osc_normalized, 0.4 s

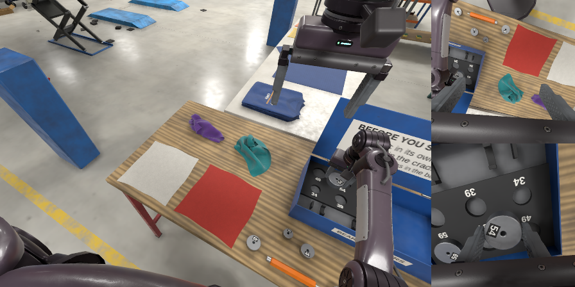R 612 -283 140, 6 -2 -100, 36 93 0, 53. L 441 -54 550, 0 0 -100, 0 100 0, 110. Base. Head 17 49. Camera 131 21 758, 63 20 -75, 30 -96 0

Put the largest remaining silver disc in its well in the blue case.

[0.221, -0.273, -0.084, 0.019, 0.084, 0.198, 0.19, 0.000, 0.000, 0.000, 0.000, 0.000, 0.000, -1.00, 0.000, 0.000, 0.000, 0.000, 0.000]
